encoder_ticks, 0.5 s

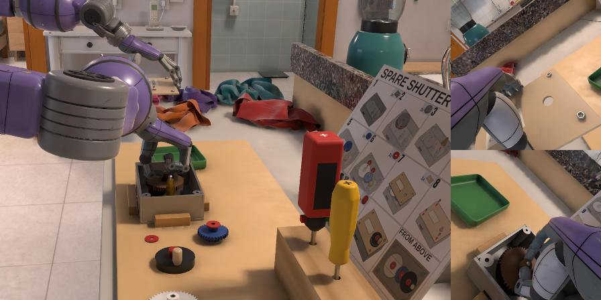R joints 113 22 -96 110 -136 73 -104, 503 55 42, 0 0 -100, 94 34 0, 3, tips 18 33 106, 19 59 108, 7 43 70, -10 41 62. L joints 74 95 -46 110 79 -44 23, 500 430 132, 11 -4 -99, -99 0 -11, 96, tips 15 16 120, 21 -112 120, 5 -112 121, -13 -112 119. Torso joints 354. Base. Camera 414 -905 445, 19 92 -33, 98 -19 3
3336,2296,961,3297,498,2876,866,3,18,33,106,19,59,108,7,43,70,-10,41,62,2889,3127,1529,3295,2947,1549,2307,96,15,16,120,21,-112,120,5,-112,121,-13,-112,119,354,0,0,2048

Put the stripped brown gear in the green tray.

3353,2298,973,3305,520,2888,860,0,18,37,104,20,53,105,7,43,65,-10,42,57,2889,3128,1529,3296,2948,1549,2307,96,13,7,122,21,-101,123,5,-109,122,-13,-105,121,354,0,0,2048
